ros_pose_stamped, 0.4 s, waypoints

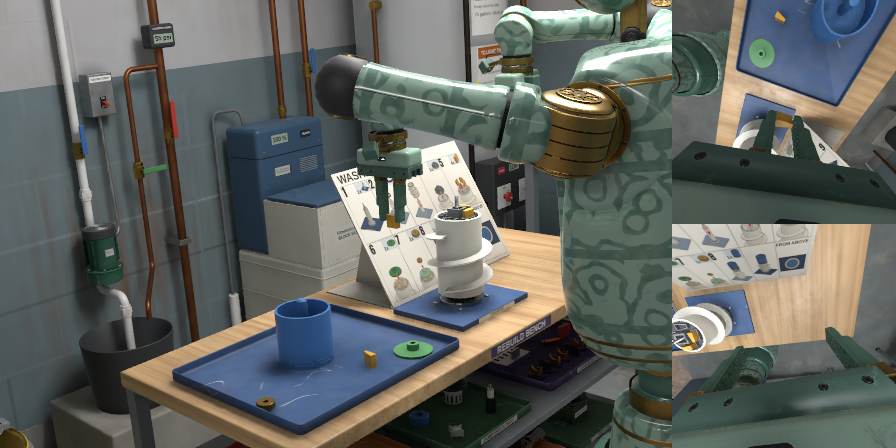R 426 -331 317, 0 0 -100, 0 -100 0, 110. L 472 82 229, 1 1 -100, 100 1 1, 23. Base. Camera -400 1300 613, 62 -75 -25, -78 -62 -8
right_pose: {position: {x: 0.4261, y: -0.3308, z: 0.3171}, orientation: {x: 1.000, y: 0.000, z: -0.001, w: 0.000}}
right_gripper: {position: 0.1100}
left_pose: {position: {x: 0.4715, y: 0.0825, z: 0.2295}, orientation: {x: 0.702, y: 0.712, z: 0.005, w: 0.001}}
left_gripper: {position: 0.0229}
base: {forward: 0.0000, left: 0.0000, turn_left: 0.000}

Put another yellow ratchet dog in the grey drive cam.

right_pose: {position: {x: 0.4261, y: -0.3310, z: 0.3176}, orientation: {x: 1.000, y: 0.000, z: -0.001, w: 0.000}}
left_pose: {position: {x: 0.4499, y: -0.0135, z: 0.2471}, orientation: {x: 0.729, y: 0.684, z: 0.003, w: 0.003}}
left_gripper: {position: 0.0000}
base: {forward: -0.0001, left: -0.0005, turn_left: -0.001}
